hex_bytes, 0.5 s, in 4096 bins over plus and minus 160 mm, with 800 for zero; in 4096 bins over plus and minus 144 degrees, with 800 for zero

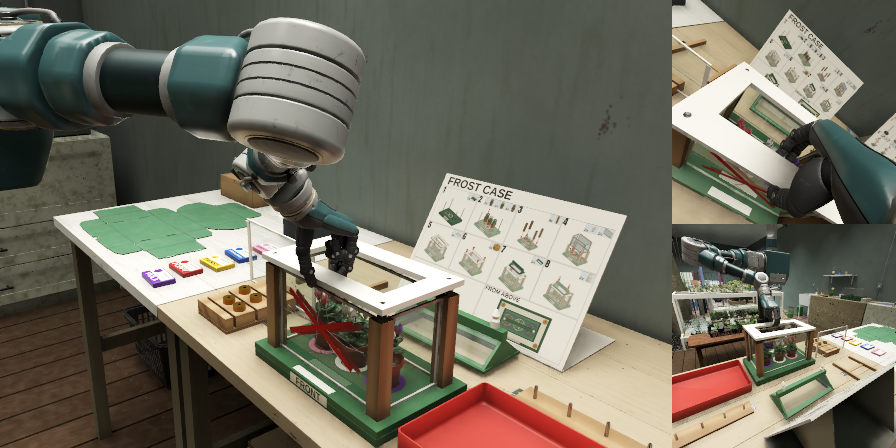R -13 357 860, 3 100 2, 77 -3 63, 34, tips 15 22 124, 24 71 126, 6 71 125, -10 40 60, -21 40 54. Base. Camera 565, 0 30 95, 100 -1 0

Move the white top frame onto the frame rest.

7FA8046AE800800800CB280080080080080080080080080080180D7F37FA8147E7800800800
